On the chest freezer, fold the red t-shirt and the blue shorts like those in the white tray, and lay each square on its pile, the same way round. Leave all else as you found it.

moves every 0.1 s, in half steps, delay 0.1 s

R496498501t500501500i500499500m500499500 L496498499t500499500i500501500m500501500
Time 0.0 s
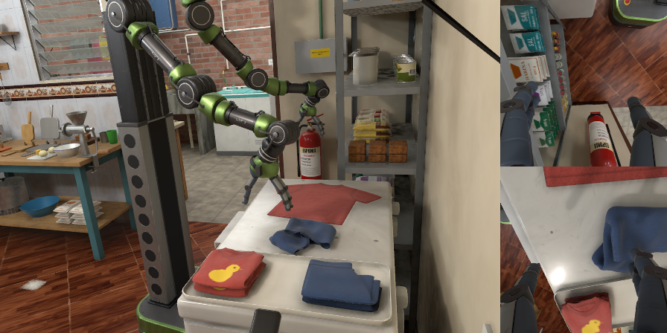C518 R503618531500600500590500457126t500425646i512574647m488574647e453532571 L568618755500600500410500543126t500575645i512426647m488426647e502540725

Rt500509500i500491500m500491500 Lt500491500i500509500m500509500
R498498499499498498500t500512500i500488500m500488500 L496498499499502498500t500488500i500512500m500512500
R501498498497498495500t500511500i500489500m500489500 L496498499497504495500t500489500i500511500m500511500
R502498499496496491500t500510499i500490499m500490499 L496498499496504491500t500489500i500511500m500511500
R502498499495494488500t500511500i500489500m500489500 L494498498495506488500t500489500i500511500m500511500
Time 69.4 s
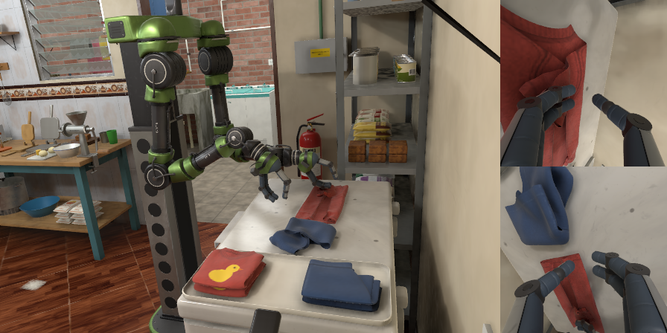C518 R513622553525596487419528552024t500478645i512520647m488520646e409607592 L567632604572564474561423478024t500521645i512480646m488480646e463608690

R450496494507502512500 L499520502
R452496495507502512500 L499518502
R458498494505502512500 L498516501
R464498494506502510500 L498512501
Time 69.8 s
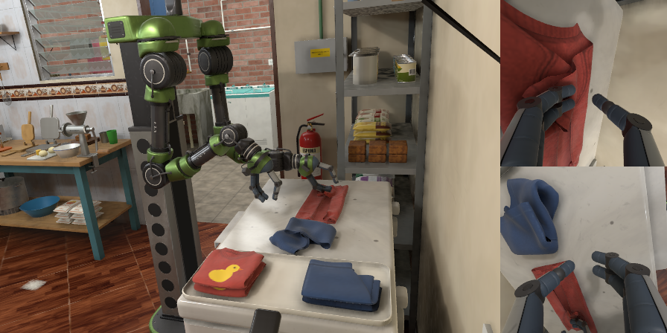C518 R505621552518598491418520554024t500478645i512520647m488520646e407606594 L568636604572564474560423478024t500521645i512480646m488480646e463608689

R474498497 L498508501
R482498499503502505500
hold
R496498501499500502500 L499502502m500498501
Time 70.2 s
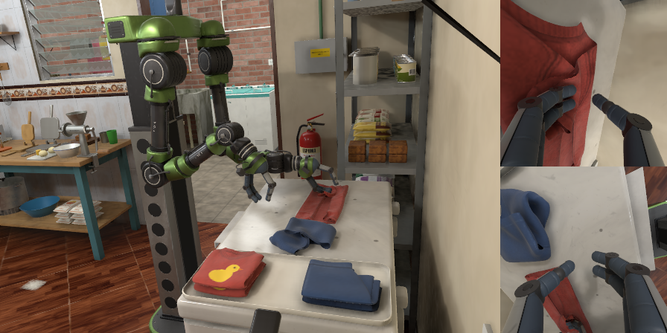C518 R500621551514599494418515555024t500478645i512520647m488520646e407606596 L567637604572564474561423478023t500521645i512481646m488481646e463608689

Li500498501
Lm500497501
hold
Li500497501
hold
R498494499 L498496501m500497500
R498482499e500482500 L498484501m500496500e500482500
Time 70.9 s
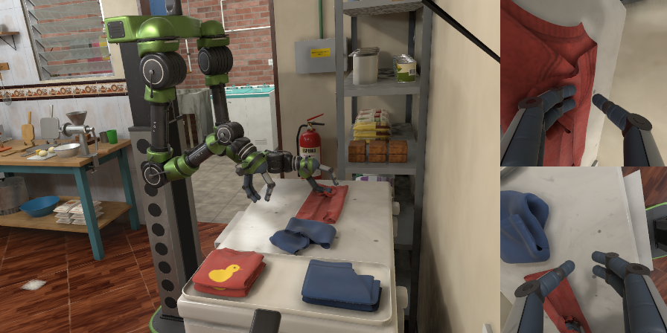C518 R500621551513599494418514555024t500478645i512520647m488520646e407606596 L567637604572564474561424478023t500521645i512481647m488481647e463608689

R498462501e500464500 L498466501e500464500
R499446502e500448500 L499446502e500448500
R498440501e500444500 L498438501i500499500m500499500e500444500
R498444501e500444500 L498440501i500501499m500502500e500444500
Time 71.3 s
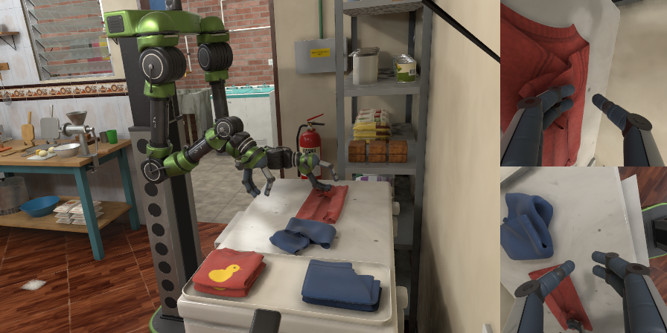C518 R500615551513599494418514555024t500478645i512520647m488520646e407602596 L568632604572564474561423478026t500521645i512479647m488478647e463604689

R498458501e498452501 L498456501e500452500
R499476502
hold
hold
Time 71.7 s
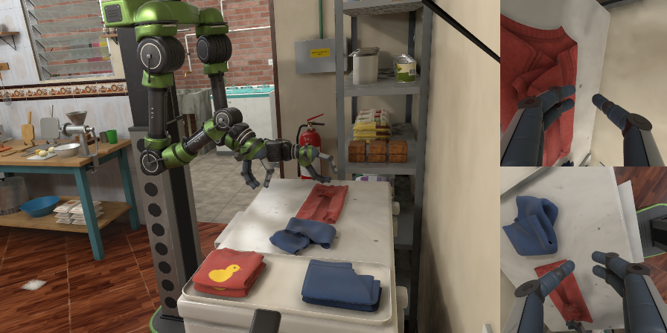C518 R500609551513599494418514555024t500478645i512520647m488520646e407594596 L567625604572564474561423478024t500521645i512480646m488480647e463596689

hold
B500497500
B500487500
B499471500
B498458500
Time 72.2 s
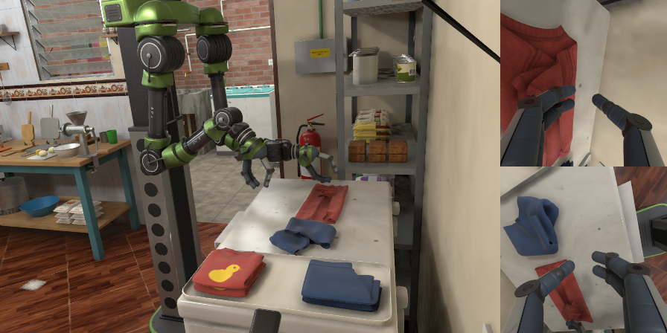C518 R499608550512599493418514555024t500478645i512520647m488520646e406594594 L567625603572564474561423478024t500521645i512480646m488480647e462596688

B498452500
B499455500
B499466500
B500484500
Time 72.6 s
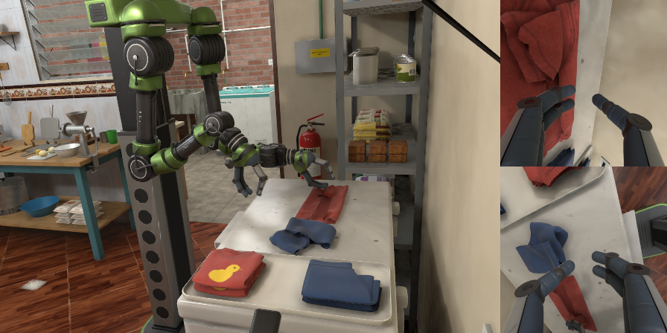C518 R492609532513599494418514555024t500478645i512520647m488520646e400594577 L560625584572564474560423478024t500521645i512480646m488480647e456596671

hold
hold
hold
hold
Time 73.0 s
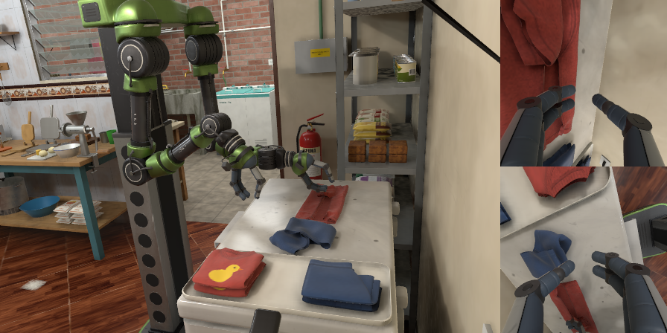C518 R492608530513599493418514555024t500478645i512520647m488520646e399594573 L560625582572564474561423478024t500521645i512480646m488480647e455596667

hold
L496498493
hold
hold
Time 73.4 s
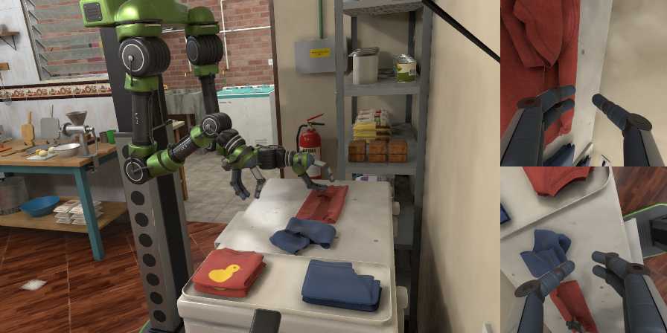C518 R492609529513599494418514555024t500478645i512520647m488520646e399594574 L559625581572564474560423478024t500521645i512480646m488480647e455596667

hold
hold
hold
hold
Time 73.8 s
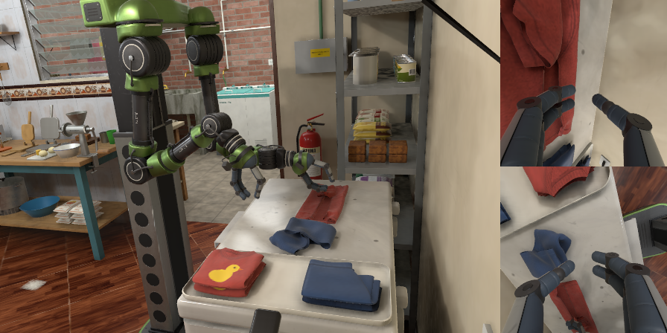C518 R492609529513599494418514555024t500478645i512520647m488520646e399594573 L560625582572564474561423478024t500521645i512480646m488480647e455596667

L498498499499498502500t500502500i500497500m500498500
L498498499499496504500
L497498495496492507500t500502500i500498500m500498500
L496498493495488511500
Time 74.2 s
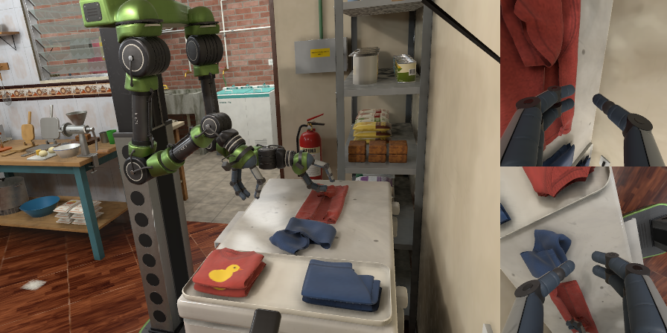C518 R492609529513599494418514555024t500478645i512520647m488520646e399594573 L560625581572565475561424479027t500523645i512478646m488479647e455596667

L493498490492484514500
L492496485491480518500
L488496482489474524500
L489496478488472528500
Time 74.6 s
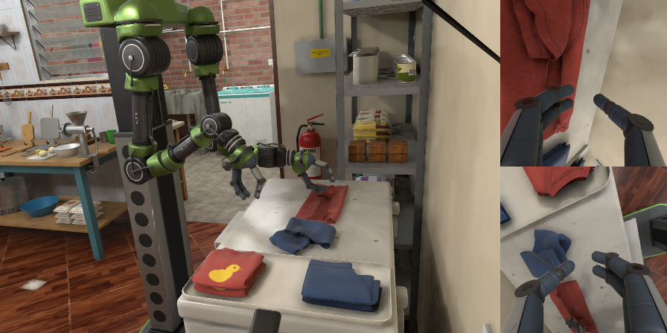C518 R492609529513599494418514555024t500478645i512520647m488520646e399594573 L559625580569569478568428487029t500523645i512478646m488478647e457596664

L488496476486470529500
L486498475486468529500
L486498475486468529500
L486496475488468530500
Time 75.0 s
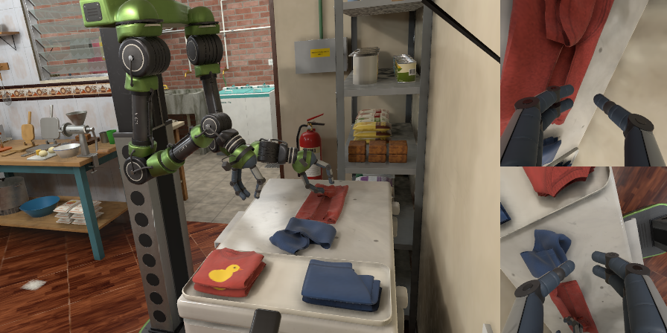C518 R492609529513599494418514555024t500478645i512520647m488520646e399594573 L557625576561578483579439504029t500523645i512478646m488478647e461595657

L484496475487468532500
L484496475487468532500
L484496475487468532500
L486496475488468530500
